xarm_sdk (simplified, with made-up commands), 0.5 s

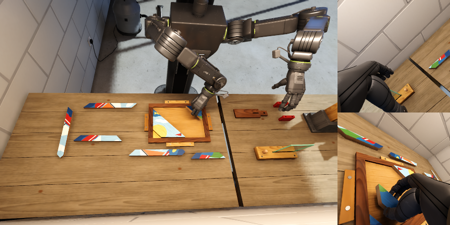R 426 31 45, -2 -2 -100, 74 -68 0, 24, tips 13 21 104, 20 57 105, 5 57 105, -8 36 47, -18 35 43. L 501 279 312, 0 0 -100, -100 0 0, 81, tips 13 10 103, 18 -89 104, 3 -90 105, -11 -90 102, -24 -88 86. Base. Camera 863 -179 826, -48 6 -87, 0 100 7
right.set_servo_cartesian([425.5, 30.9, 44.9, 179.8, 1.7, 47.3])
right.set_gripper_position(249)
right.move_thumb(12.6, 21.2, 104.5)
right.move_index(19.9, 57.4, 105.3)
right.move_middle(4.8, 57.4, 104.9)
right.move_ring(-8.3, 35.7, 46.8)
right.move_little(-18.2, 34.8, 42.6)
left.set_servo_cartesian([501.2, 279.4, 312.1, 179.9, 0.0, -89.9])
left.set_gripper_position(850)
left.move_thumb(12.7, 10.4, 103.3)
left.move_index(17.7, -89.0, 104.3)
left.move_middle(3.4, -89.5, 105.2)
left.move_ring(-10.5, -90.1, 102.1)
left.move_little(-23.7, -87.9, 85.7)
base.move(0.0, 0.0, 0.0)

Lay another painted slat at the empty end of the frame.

right.set_servo_cartesian([426.6, 29.4, 29.5, 179.8, 1.8, 46.8])
right.set_gripper_position(93)
right.move_thumb(13.7, 36.8, 99.6)
right.move_index(19.1, 50.1, 103.5)
right.move_middle(5.0, 50.2, 102.4)
right.move_ring(-8.4, 35.8, 46.5)
right.move_little(-17.8, 34.4, 43.0)
left.set_servo_cartesian([501.2, 279.3, 312.1, 179.8, 0.1, -89.9])
